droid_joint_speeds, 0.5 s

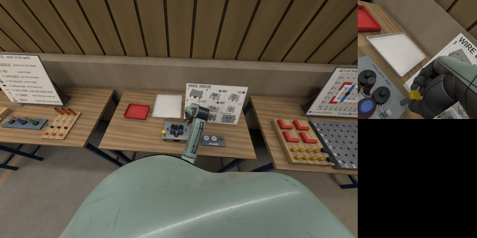R joints 46 11 109 18 -87 -27, 502 -318 150, 0 0 -100, 97 -25 0, 19, tips 19 36 148, 31 74 150, 7 74 149, -13 51 67. Torso joints 720. Base. Head -26 56. Camera 93 -31 888, 50 -25 -83, -44 -90 0

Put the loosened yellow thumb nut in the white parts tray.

[0.14, 0.39, -0.57, 0.62, -0.58, -1.37, 0.97, 0.000, 0.000, 0.000, 0.000, 0.000, 0.000, 0.000, 0.000, 0.000, 0.000, 0.000, 0.000, 0.000, 0.000, 0.000, 0.000, 0.00, 0.00]
